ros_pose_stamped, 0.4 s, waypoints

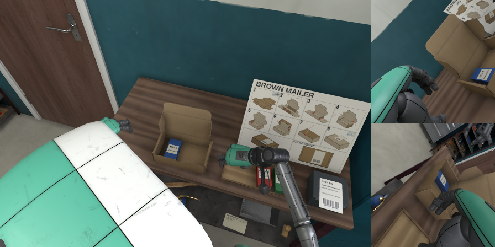R 489 -127 877, 34 6 -94, -12 99 2, 61, tips 15 9 125, 24 84 125, 6 85 125, -10 40 66, -21 39 59. L 429 282 953, 46 -7 -88, -77 46 -44, 43, tips 15 -17 124, 23 -75 125, 6 -76 125, -10 -40 66, -21 -39 60. Base. Camera -12 -122 1737, 57 21 -79, 33 -94 -1
right_pose: {position: {x: 0.4887, y: -0.1269, z: 0.8769}, orientation: {x: -0.059, y: 0.983, z: 0.019, w: 0.174}}
right_gripper: {position: 0.0609}
right_thumb: {thumb_x: 0.0154, thumb_y: 0.0086, thumb_z: 0.1246}
right_index: {index_x: 0.0238, index_y: 0.0843, index_z: 0.1254}
right_middle: {middle_x: 0.0060, middle_y: 0.0847, middle_z: 0.1253}
right_ring: {ring_x: -0.0099, ring_y: 0.0401, ring_z: 0.0657}
right_little: {little_x: -0.0215, little_y: 0.0387, little_z: 0.0593}
left_pose: {position: {x: 0.4288, y: 0.2821, z: 0.9533}, orientation: {x: -0.496, y: 0.834, z: -0.154, w: 0.185}}
left_gripper: {position: 0.0430}
left_thumb: {thumb_x: 0.0147, thumb_y: -0.0175, thumb_z: 0.1244}
left_index: {index_x: 0.0235, index_y: -0.0753, index_z: 0.1250}
left_middle: {middle_x: 0.0062, middle_y: -0.0757, middle_z: 0.1253}
left_ring: {ring_x: -0.0095, ring_y: -0.0399, ring_z: 0.0661}
left_little: {little_x: -0.0214, little_y: -0.0391, little_z: 0.0596}
base: {forward: 0.0000, left: 0.0000, turn_left: 0.000}

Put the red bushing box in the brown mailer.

right_pose: {position: {x: 0.5213, y: -0.2556, z: 0.8463}, orientation: {x: -0.108, y: 0.979, z: 0.018, w: 0.170}}
right_gripper: {position: 0.0610}
right_thumb: {thumb_x: 0.0153, thumb_y: 0.0088, thumb_z: 0.1246}
right_index: {index_x: 0.0237, index_y: 0.0848, index_z: 0.1252}
right_middle: {middle_x: 0.0060, middle_y: 0.0849, middle_z: 0.1250}
right_ring: {ring_x: -0.0100, ring_y: 0.0404, ring_z: 0.0653}
right_little: {little_x: -0.0212, little_y: 0.0386, little_z: 0.0592}
left_pose: {position: {x: 0.4289, y: 0.2823, z: 0.9531}, orientation: {x: -0.496, y: 0.834, z: -0.154, w: 0.185}}
left_gripper: {position: 0.0426}
left_thumb: {thumb_x: 0.0148, thumb_y: -0.0176, thumb_z: 0.1244}
left_index: {index_x: 0.0234, index_y: -0.0746, index_z: 0.1250}
left_middle: {middle_x: 0.0065, middle_y: -0.0751, middle_z: 0.1252}
left_ring: {ring_x: -0.0096, ring_y: -0.0400, ring_z: 0.0662}
left_little: {little_x: -0.0210, little_y: -0.0392, little_z: 0.0590}
